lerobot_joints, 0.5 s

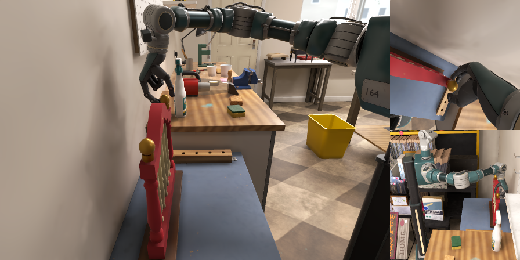R joints 110 54 -108 80 92 -87 48, 570 -321 1094, -45 14 -88, 79 -39 -47, 39, tips 14 20 124, 24 74 125, 6 74 125, -10 39 65, -22 39 60. Torso joints 744. Base. Camera 652 389 1295, -23 -88 -41, -97 25 -1
{"j1.pos": 109.9, "j2.pos": 53.9, "j3.pos": -108.0, "j4.pos": 79.7, "j5.pos": 92.1, "j6.pos": -87.2, "j7.pos": 48.2, "grip.pos": 41, "thumb_x.pos": 14.5, "thumb_y.pos": 19.7, "thumb_z.pos": 123.8, "index_x.pos": 23.9, "index_y.pos": 73.9, "index_z.pos": 125.0, "middle_x.pos": 6.1, "middle_y.pos": 74.3, "middle_z.pos": 125.2, "ring_x.pos": -9.9, "ring_y.pos": 39.0, "ring_z.pos": 64.5, "little_x.pos": -21.7, "little_y.pos": 38.6, "little_z.pos": 59.6, "t1.pos": 744.1, "forward.pos": 0.0, "left.pos": 0.0, "turn_left.pos": 0.0}

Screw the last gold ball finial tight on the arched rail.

{"j1.pos": 106.0, "j2.pos": 54.1, "j3.pos": -102.2, "j4.pos": 79.6, "j5.pos": 97.8, "j6.pos": -83.2, "j7.pos": -18.3, "grip.pos": 41, "thumb_x.pos": 14.6, "thumb_y.pos": 20.4, "thumb_z.pos": 123.8, "index_x.pos": 23.8, "index_y.pos": 74.0, "index_z.pos": 125.0, "middle_x.pos": 6.1, "middle_y.pos": 74.1, "middle_z.pos": 124.6, "ring_x.pos": -9.8, "ring_y.pos": 40.2, "ring_z.pos": 65.7, "little_x.pos": -21.0, "little_y.pos": 39.4, "little_z.pos": 58.8, "t1.pos": 745.8, "forward.pos": -0.1, "left.pos": 0.1, "turn_left.pos": 0.0}
